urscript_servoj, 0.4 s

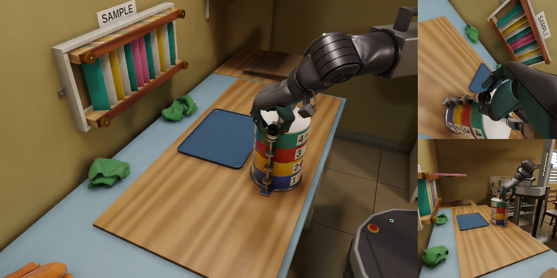R joints -26 93 192 -37 -80 49, 738 213 226, -12 -22 -97, 90 -43 -1, 27, tips 14 25 121, 25 67 123, 6 68 122, -8 29 66, -17 31 57. Torso joints 694. Base. Camera 817 840 640, 8 -81 -58, -100 -9 -2
servoj([-0.4469, 1.6171, 0.192, -0.6396, -1.3892, 0.8546])
rq_move(180)
set_thumb([0.014, 0.025, 0.121])
set_index([0.025, 0.067, 0.123])
set_middle([0.006, 0.068, 0.122])
set_ring([-0.008, 0.029, 0.066])
set_little([-0.017, 0.031, 0.057])
set_torso([0.694])
set_base([0.000, 0.000, 0.0000])

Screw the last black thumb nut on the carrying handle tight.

servoj([-0.3188, 1.6239, 0.125, -0.1117, -0.9610, -0.2131])
rq_move(174)
set_thumb([0.015, 0.025, 0.121])
set_index([0.023, 0.069, 0.123])
set_ring([-0.009, 0.032, 0.078])
set_little([-0.018, 0.033, 0.071])
set_base([0.000, 0.000, 0.0001])
